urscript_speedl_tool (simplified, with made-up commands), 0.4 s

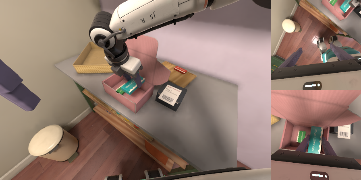R -6 309 342, 26 91 31, 78 -1 -62, 54. L -240 125 84, 0 100 0, 99 0 11, 128. Base. Camera 435, 0 73 68, 100 0 0

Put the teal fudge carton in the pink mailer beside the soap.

right: speedl(in_tool([-0.002, -0.019, 0.023, -0.01, 0.01, 0.03]), a=5)
right: rq_move(152)
left: speedl(in_tool([0.000, 0.000, 0.000, 0.00, 0.00, 0.00]), a=5)
left: rq_move(0)
set_base([0.000, 0.000, 0.000])
